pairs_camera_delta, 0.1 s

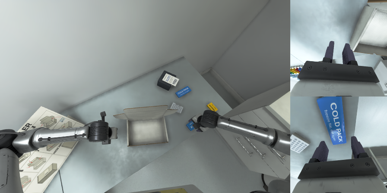R 337 189 714, 0 41 91, 55 77 -34, 66. L -191 218 600, 0 41 91, 100 -8 4, 27. Base. Head -6 66. Camera 790, 0 -41 -91

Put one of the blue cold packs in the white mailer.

R: position x=+4 y=-1 z=+8 rotation rx=+0.0 ry=+0.0 rz=-0.1 | L: position x=+0 y=+0 z=+0 | base forward=+0 left=+0 turn_left=+0.0 | head pan=+0.1 tilt=-0.1
